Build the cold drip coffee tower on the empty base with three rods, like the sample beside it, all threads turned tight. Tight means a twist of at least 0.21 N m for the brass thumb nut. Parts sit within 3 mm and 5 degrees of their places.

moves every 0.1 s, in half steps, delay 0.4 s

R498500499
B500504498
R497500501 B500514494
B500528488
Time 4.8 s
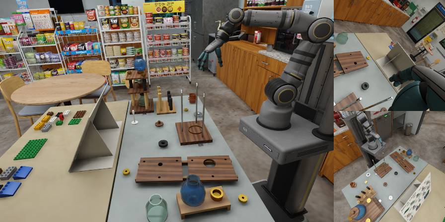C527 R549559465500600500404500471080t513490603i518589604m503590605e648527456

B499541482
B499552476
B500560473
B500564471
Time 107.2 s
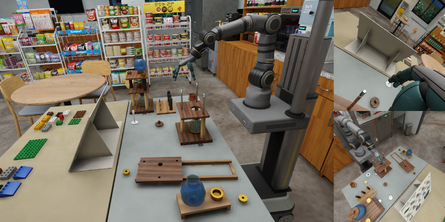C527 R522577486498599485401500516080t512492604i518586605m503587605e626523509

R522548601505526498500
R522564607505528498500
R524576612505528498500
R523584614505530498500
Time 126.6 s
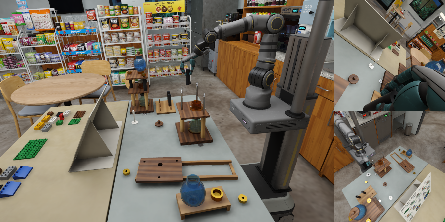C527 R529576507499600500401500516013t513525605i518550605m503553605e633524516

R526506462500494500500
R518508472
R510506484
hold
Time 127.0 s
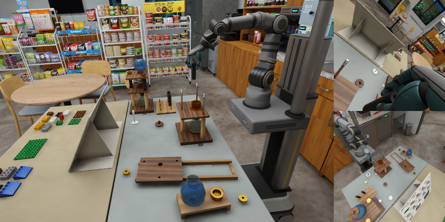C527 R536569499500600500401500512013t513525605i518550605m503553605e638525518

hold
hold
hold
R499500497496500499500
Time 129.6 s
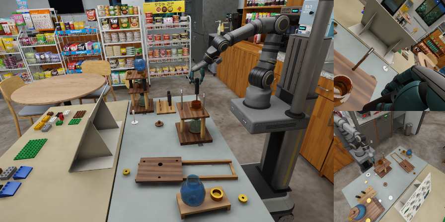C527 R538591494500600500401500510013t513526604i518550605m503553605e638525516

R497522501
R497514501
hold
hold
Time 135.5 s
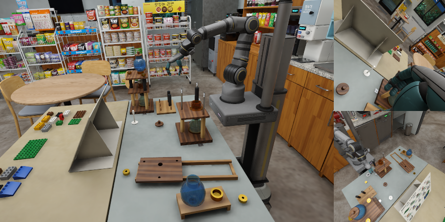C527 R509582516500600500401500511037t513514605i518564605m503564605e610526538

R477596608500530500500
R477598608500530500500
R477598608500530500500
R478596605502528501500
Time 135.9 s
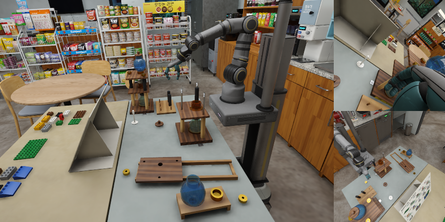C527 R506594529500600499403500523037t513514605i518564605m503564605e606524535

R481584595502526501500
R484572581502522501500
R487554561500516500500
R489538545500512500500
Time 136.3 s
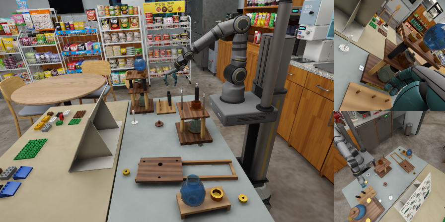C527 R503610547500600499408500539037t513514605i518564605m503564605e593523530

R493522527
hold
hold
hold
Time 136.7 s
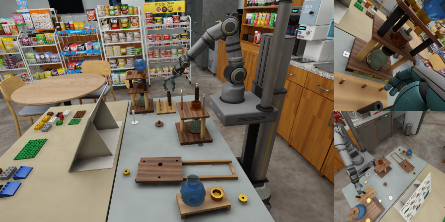C527 R500621559500600499413500550037t513514605i518564605m503564605e581525529

hold
R500518500t500502500i500498500m500498500
R500536500t500507499i500496499m500499500
R500554500t500502500i500498500m500499500
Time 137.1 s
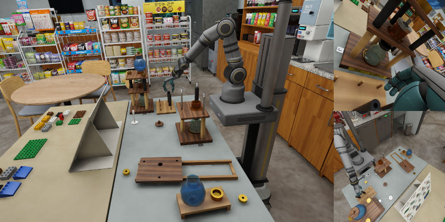C527 R500624562500600500414500552037t513514605i518564605m503564605e579526529

R500560500t500507499i500496500m500499500
R500556500t500498500i500501500
R499544502i500501500
R499526502
hold
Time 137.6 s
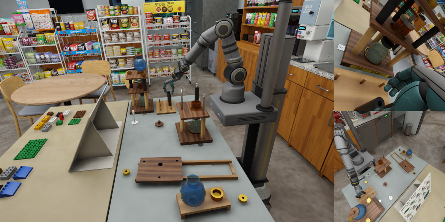C527 R500629562500600500414500552032t513518604i518562605m503563605e573528527

hold
hold
Rt500502500i500498500m500498500
Rt500504500i500496500m500496500
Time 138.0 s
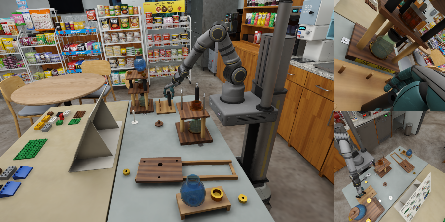C527 R500636562500600500414500552033t513517604i518562605m503562605e568530524

Ri500496500
Rt500504500i500496500m500496500
Rt500503500i500496500m500496500
Rt500503500i500496500m500496500
Rt500503500i500496500m500496500
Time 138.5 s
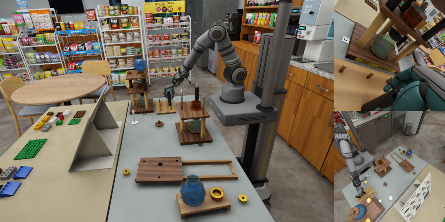C527 R500636562500600500414500552027t513519604i518559605m503559605e568530524

Rt500503500i500496500m500496500
Rt500504500i500496500m500496500
Rt500499500i499500500m500496500
Rt500501500i500499500m500501500
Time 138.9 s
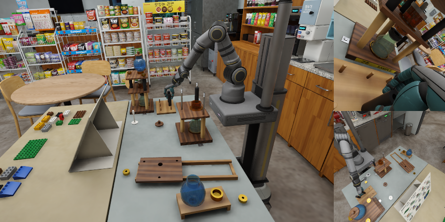C527 R500636562500600500414500552019t513522604i518555605m503555605e568530524

Rt500505499i500497499m500500499
Rt500510497i500494498m500499499
Rt500507498i500496498
R500498500i499496499
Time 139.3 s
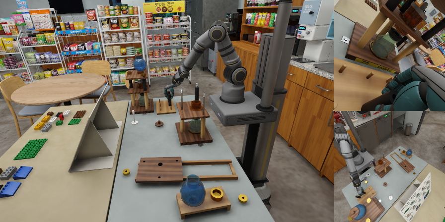C527 R500636562500600500414500552018t513522605i518553605m503552605e568530524

R500478500t501505499m500497499
R498454499
R499424496500498500500
R502404488500496500500
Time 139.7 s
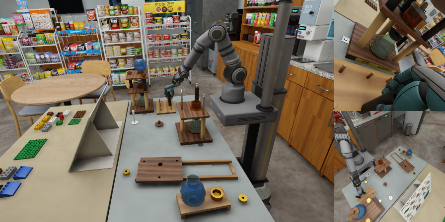C527 R500636562500600500414500552015t512525604i518552605m503553605e568530524

R506400470500492500500
R509404450500486500500
R515412422501478498500
R518418400501472498500t501507498i500496499
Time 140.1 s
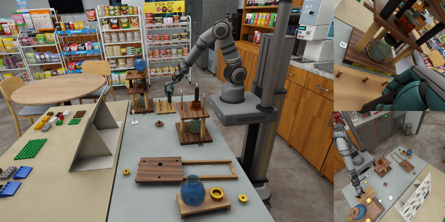C527 R500627561500600500414500551015t513524604i517552605m503552605e577526528

R521420385500468500500t501508498
R523422379500466500500t501509498i500495499m501497499
R524422377498464499500e571506527
R524422377499464497500e557508531
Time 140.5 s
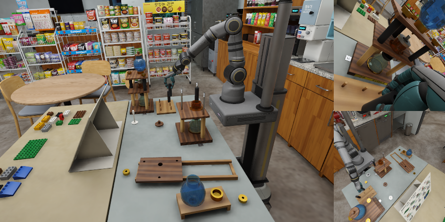C527 R502611551500600500409500542015t513524604i517551605m503552605e592524530

R522422376498464499500i500495498m500496499
R522422376498464499500
R523422375498464499500
R522422376500464500500
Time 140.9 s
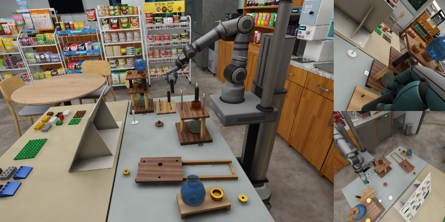C527 R506598531500600500403500524014t513525604i518551605m504553605e605524534

R524422377500464500500
R524424377500464500500
R524428377498464499500
R522436378499466497500
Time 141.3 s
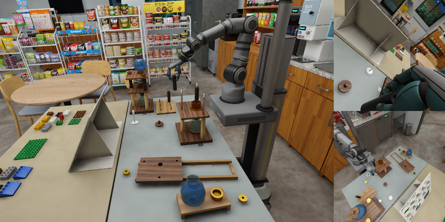C527 R510586510500600500400500504014t513525604i518551605m503552605e609525537

R520454390499468497500
R517470404498474499500
R513486428498480499500
R510496448500486500500t500505499i500498500m500497499
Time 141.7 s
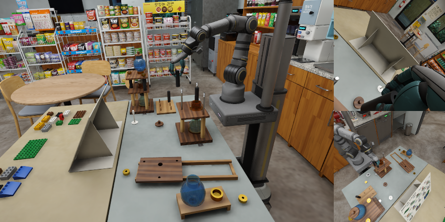C527 R513575493500600501401500486014t513525604i518551605m503552605e608525537

R506500472500492500500
R502502488
R499500497498498499500i499497499
hold
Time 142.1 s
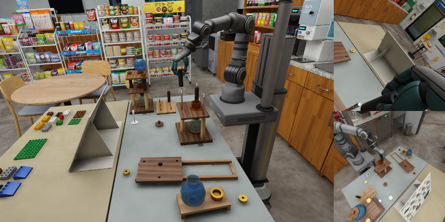C527 R516570477500600500404500472014t513525604i518551605m503552605e604524534

R497500501
hold
R500500500501500503500
R500500500502500505500
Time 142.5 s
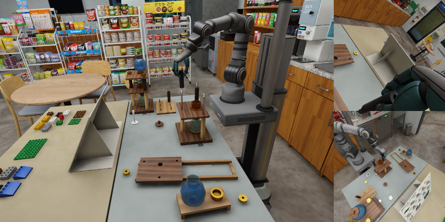C527 R517570475500600500405500469015t513524604i517551605m503552605e603524534

R501502498502500507500
R498506499
R497510501
R497512501
R499512502
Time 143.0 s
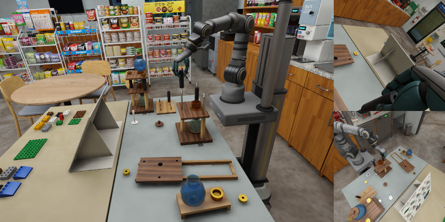C527 R517570475499600501405499469015t513524604i517551605m503552605e603524534

R499510502
R499508502
hold
R497502501
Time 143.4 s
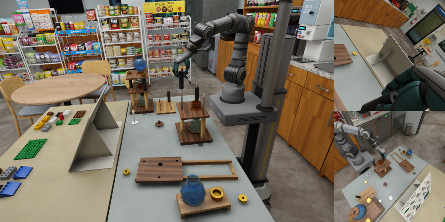C527 R517572474497600501405498469015t513524604i517551605m503552605e604524534

hold
hold
R497514501
R499532502503500499500
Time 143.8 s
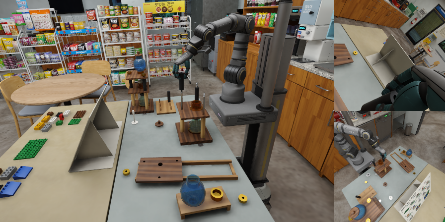C527 R517573474497600501405497469015t513524604i517551605m503552605e604524534

R499556502
R500574500
R498584499
R497588501
R499580502
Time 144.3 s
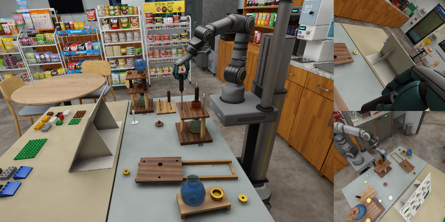C527 R517576474497600501405498469015t513524604i517551605m503552605e603524533

R499572502
R499554502
R499542502
R499530502
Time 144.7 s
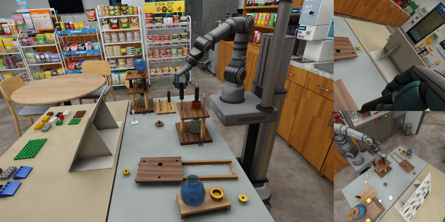C527 R517590474498600502405498469014t513525604i517551605m503552605e601524531

R499522502
R497514501
hold
hold
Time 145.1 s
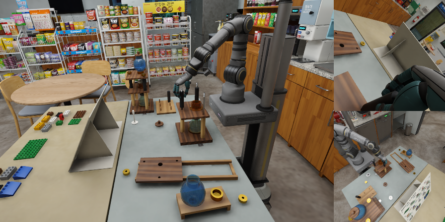C527 R517599474498600502405498469014t513525604i517551605m503552605e599523529

hold
Rt499504499i500499500m500498499
Rt500501500m500499500
Rt500499500i500501500m500501500
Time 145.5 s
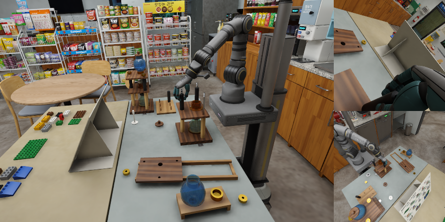C527 R517601474498600502405498469014t513524604i517551605m503552605e599523529

Rt500499500i500501500
Rt500498500i500502500m500502500
Rt500497500i500503500m500503500
R499500502t500494500i500507500m500507500
Rt500491500i500511500m500510500
Rt500493500
hold
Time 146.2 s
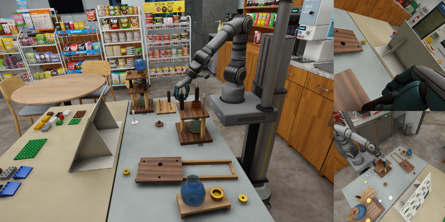C527 R517601474498600502405498469018t513523604i517553605m503554605e599523529

hold
hold
R499496502
R499478502
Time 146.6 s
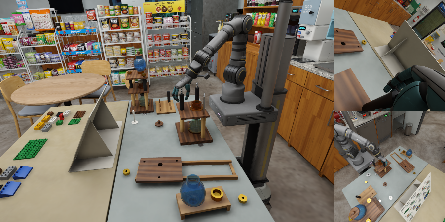C527 R517601474498600502405498469036t513515605i517563605m503563605e599523529

R499460504
R496454511500504500500
R494460523500508500500
R490480541500514500500
R487498561498522499500
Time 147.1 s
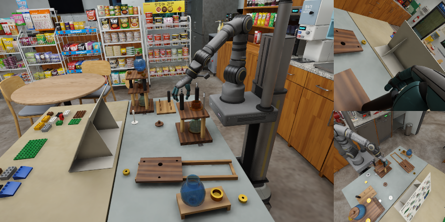C527 R517600474498600502405498469038t513514605i517564605m503564605e600523530

R482516587498530499500
R479528609499538497500
R476534623501544498500e514502509
R475538631501546498500
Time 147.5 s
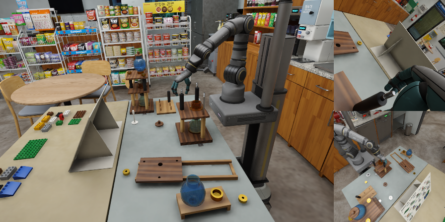C527 R516594479498600502404498474038t513514605i517564605m503564605e603524532

R477540632500546500500
R476540634500546500500
R476540634500548500500
R474540633500548500500
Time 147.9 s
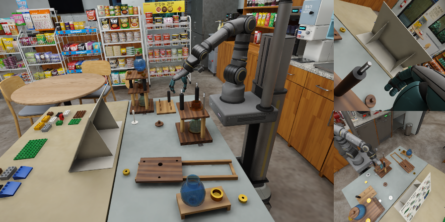C527 R513598496499600501400499495038t513514605i517564605m503564605e605524533

R474540633500548500500
R474540633500546500500
R474540633500546500500
R474540633500546500500
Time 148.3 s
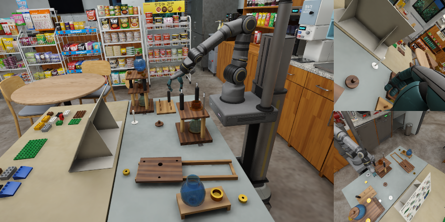C527 R509605517499600501402499521038t513514605i517564605m503564605e603524531

R476540634500548500500
R476538634500548500500
R477538632500546500500
R476536627500544500500
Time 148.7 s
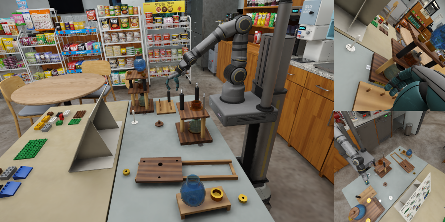C527 R505611539500600501411500546038t513514605i517564605m503564605e595523529

R478534611502540501500
R481528595502534501500
R486520571502526501500
R490514552500518500500
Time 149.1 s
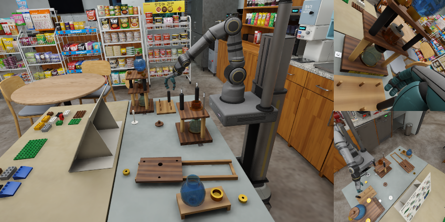C527 R501618560500600500426500567038t513514605i517564605m503564605e582525530

R494508530
hold
hold
hold
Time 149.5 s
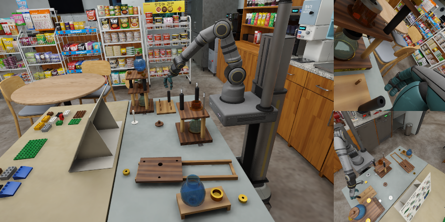C527 R499622574500600500439500579038t513514605i517564605m503564605e574528531

hold
R500518500t500503500i500498500m501499500
R500538500t500511498i500493499m501496499
R500556500t500504500i500498500m500499500
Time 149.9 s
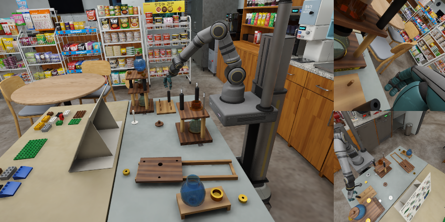C527 R498623578500600500443500582038t513514605i517564605m503564605e571529532

R499560502t500511498i500493499m500496499
R499554502t500496501i500502501m500500501
R500542500
R500526500m500501500
Ri500502500
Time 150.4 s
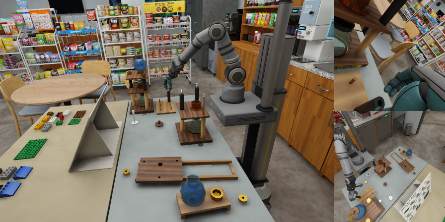C527 R498629578501600500442500582028t513520604i517560605m504562605e566531531

hold
hold
hold
Rt500506500i500494500m500496501
